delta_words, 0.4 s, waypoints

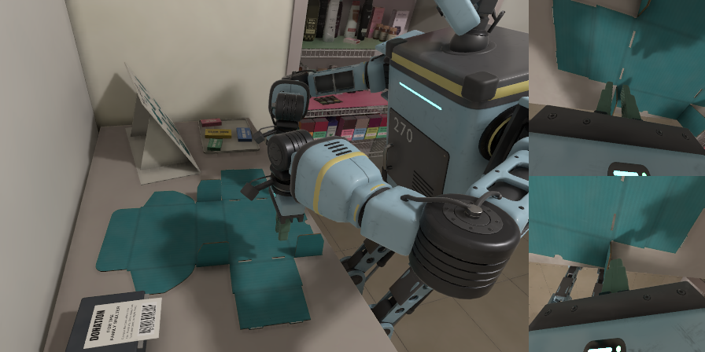R 89 513 776, 0 100 2, -61 -1 79, 0. L 76 493 503, 2 100 -2, -21 3 98, 16. Base. Camera 1459, 4 56 82, 100 -7 0

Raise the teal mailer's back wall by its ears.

R left 22 up 30 near 1 ccw 18 open 28 L left 91 near 8 tipaway 0 open 24 B500500500
